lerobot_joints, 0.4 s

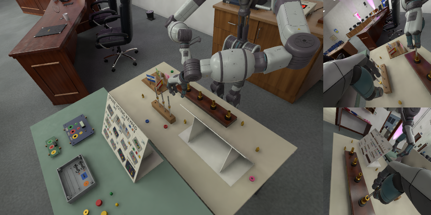R joints 38 41 -54 128 36 -70 22, 480 -10 194, 3 2 -100, 69 72 4, 2, tips 21 45 153, 34 66 154, 9 70 154. L joints 79 48 -79 89 103 -58 -43, 704 166 268, -1 -1 -100, -25 97 -1, 33, tips 22 -31 154, 33 -84 154, 9 -84 155. Torso joints 566. Base. Camera 1160 815 1017, -31 -61 -73, -80 58 -14
{"right_j1.pos": 38.1, "right_j2.pos": 40.5, "right_j3.pos": -54.2, "right_j4.pos": 128.1, "right_j5.pos": 36.3, "right_j6.pos": -69.9, "right_j7.pos": 21.8, "right_grip.pos": 2, "right_thumb_x.pos": 20.8, "right_thumb_y.pos": 45.4, "right_thumb_z.pos": 152.5, "right_index_x.pos": 33.7, "right_index_y.pos": 66.1, "right_index_z.pos": 154.3, "right_middle_x.pos": 8.8, "right_middle_y.pos": 70.5, "right_middle_z.pos": 154.3, "left_j1.pos": 78.6, "left_j2.pos": 47.7, "left_j3.pos": -79.0, "left_j4.pos": 88.6, "left_j5.pos": 102.6, "left_j6.pos": -57.6, "left_j7.pos": -43.4, "left_grip.pos": 28, "left_thumb_x.pos": 21.5, "left_thumb_y.pos": -31.0, "left_thumb_z.pos": 153.6, "left_index_x.pos": 33.3, "left_index_y.pos": -84.4, "left_index_z.pos": 154.4, "left_middle_x.pos": 8.7, "left_middle_y.pos": -84.0, "left_middle_z.pos": 154.7, "t1.pos": 565.9, "forward.pos": 0.0, "left.pos": 0.0, "turn_left.pos": 0.0}

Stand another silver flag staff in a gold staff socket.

{"right_j1.pos": 38.0, "right_j2.pos": 40.4, "right_j3.pos": -54.3, "right_j4.pos": 128.0, "right_j5.pos": 36.3, "right_j6.pos": -69.8, "right_j7.pos": 21.7, "right_grip.pos": 0, "right_thumb_x.pos": 21.1, "right_thumb_y.pos": 55.2, "right_thumb_z.pos": 149.6, "right_index_x.pos": 33.2, "right_index_y.pos": 63.1, "right_index_z.pos": 153.5, "right_middle_x.pos": 8.5, "right_middle_y.pos": 63.6, "right_middle_z.pos": 151.4, "left_j1.pos": 82.3, "left_j2.pos": 46.3, "left_j3.pos": -83.1, "left_j4.pos": 93.4, "left_j5.pos": 88.0, "left_j6.pos": -49.5, "left_j7.pos": -14.1, "left_grip.pos": 28, "left_thumb_x.pos": 21.4, "left_thumb_y.pos": -31.3, "left_thumb_z.pos": 153.6, "left_index_x.pos": 33.4, "left_index_y.pos": -84.3, "left_index_z.pos": 154.4, "left_middle_x.pos": 8.6, "left_middle_y.pos": -84.5, "left_middle_z.pos": 154.1, "t1.pos": 565.6, "forward.pos": 0.1, "left.pos": 0.1, "turn_left.pos": 0.0}
